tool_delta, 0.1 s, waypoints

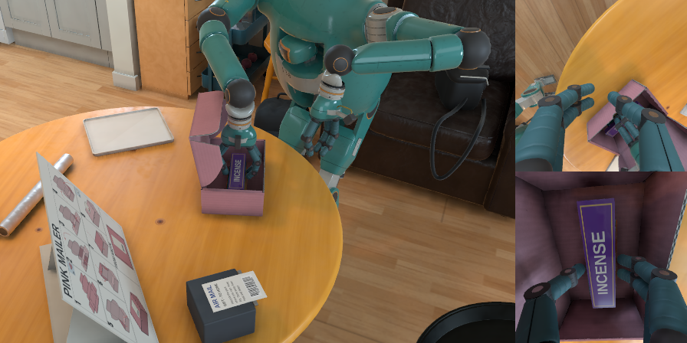R -17 917 1214, -1 100 0, 100 1 -4, 46, tips 0 -32 145, 12 31 147, -12 31 147. L 177 810 1171, -15 98 -14, -74 -21 -64, 19, tips 0 18 145, 12 -17 147, -12 -17 147. Base. Camera 970, 2 60 80, 100 -4 0

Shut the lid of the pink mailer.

R505518445499501500501t500500500i500500500m500500500 L500500501500500500499t500500500i500499500m500500500 B500500500
